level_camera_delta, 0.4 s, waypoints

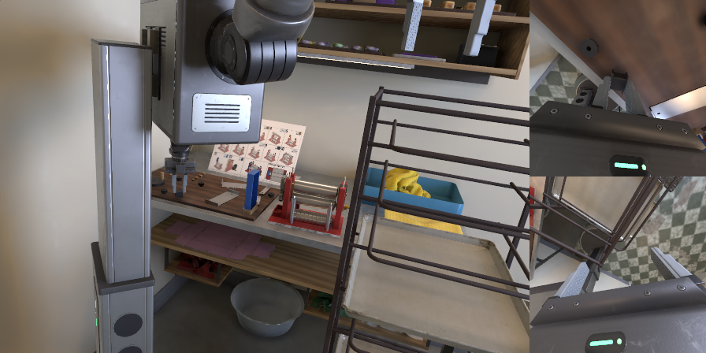R 267 -28 637, 0 100 0, 45 0 -89, 110. L -275 556 1406, 0 100 0, 95 0 30, 26. Base. Camera 1423, 3 32 95, 99 -10 0

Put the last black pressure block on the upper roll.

R500500500 L622420562500518500475 B500500500
